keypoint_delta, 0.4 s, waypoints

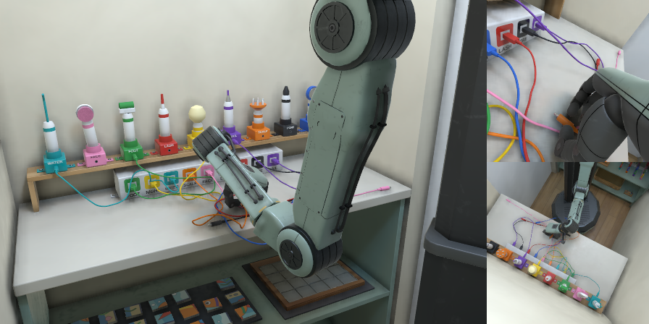R -9 528 1077, -11 97 20, 88 0 47, 7, tips 22 37 129, 24 75 130, 8 52 89, -14 49 80. Base. Camera 533, -1 35 94, 100 2 0

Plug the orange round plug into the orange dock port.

R518501504495500498503500502t500500500i500500500m500500500r500500500 B500500500
